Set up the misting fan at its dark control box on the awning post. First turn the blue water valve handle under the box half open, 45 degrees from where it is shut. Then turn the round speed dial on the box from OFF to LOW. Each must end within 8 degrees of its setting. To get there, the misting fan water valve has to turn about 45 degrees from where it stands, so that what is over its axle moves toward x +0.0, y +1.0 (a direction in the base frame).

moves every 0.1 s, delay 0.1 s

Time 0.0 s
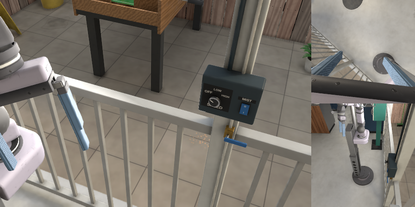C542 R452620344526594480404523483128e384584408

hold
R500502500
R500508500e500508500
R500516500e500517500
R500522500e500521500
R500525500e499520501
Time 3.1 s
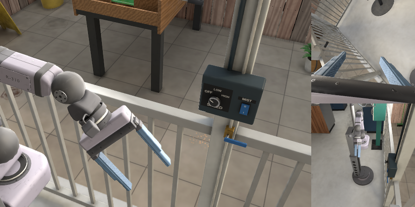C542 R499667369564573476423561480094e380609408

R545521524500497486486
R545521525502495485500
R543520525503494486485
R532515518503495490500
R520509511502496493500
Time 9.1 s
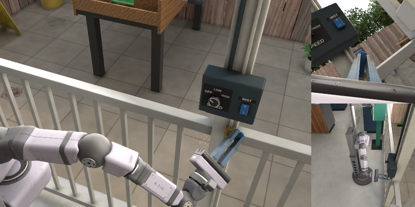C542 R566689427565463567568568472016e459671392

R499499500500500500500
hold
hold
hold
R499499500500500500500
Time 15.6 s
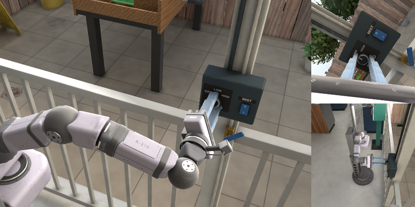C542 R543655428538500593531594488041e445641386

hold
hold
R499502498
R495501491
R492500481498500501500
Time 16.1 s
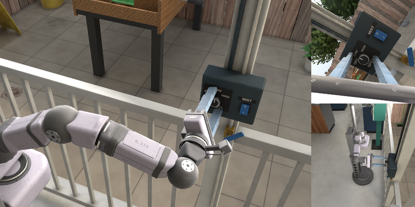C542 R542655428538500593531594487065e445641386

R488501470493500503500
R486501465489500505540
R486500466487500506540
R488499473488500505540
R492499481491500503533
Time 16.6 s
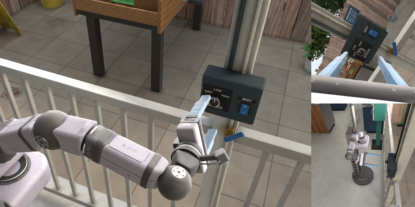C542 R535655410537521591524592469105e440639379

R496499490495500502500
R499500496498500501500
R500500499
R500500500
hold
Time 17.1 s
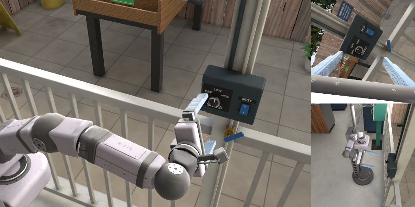C542 R534655407536526590522591465128e440639378

hold
hold
R500500501
hold
hold
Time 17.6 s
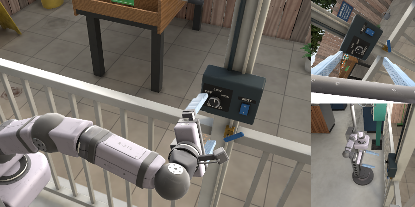C542 R534655407536525590522591465128e440639378

hold
hold
hold
hold
hold
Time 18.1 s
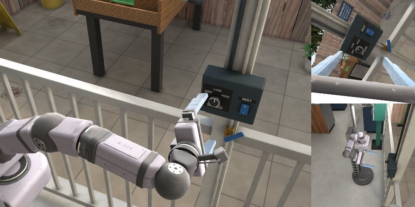C542 R534655407536525590522591465128e440639378

hold
hold
hold
hold
hold
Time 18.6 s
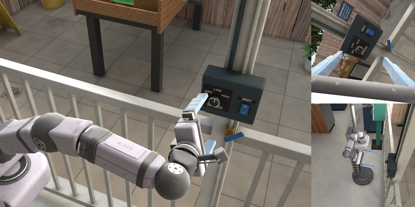C542 R534655407536525590522591465128e440639378

hold
hold
hold
hold
hold
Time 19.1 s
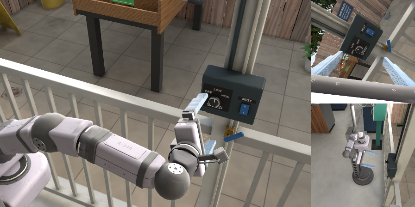C542 R534655407536525590522591465128e440639378

hold
hold
hold
hold
hold
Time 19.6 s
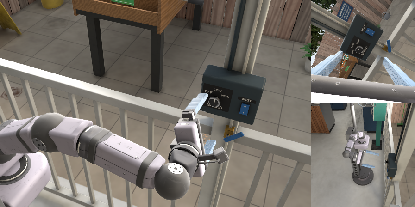C542 R534655407536525590522591465128e440639378

done
